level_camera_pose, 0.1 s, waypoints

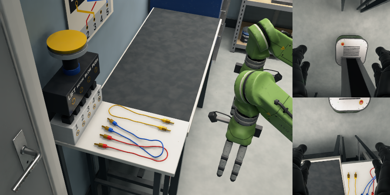R 349 744 821, 0 100 0, -40 0 -92, 126, tips 18 -74 147, 18 74 147, -18 74 147, -18 -74 147. L 267 744 585, 0 100 0, 40 0 92, 126, tips 18 74 147, 18 -74 147, -18 -74 147, -18 74 147. Base. Camera 932, 2 67 74, 100 -3 0
R587686455500600500460500408126t500500500i500500500m500500500r500500500 L567686396500600500540500592126t500500500i500500500m500500500r500500500 B500500500

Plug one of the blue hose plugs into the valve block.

B524505505
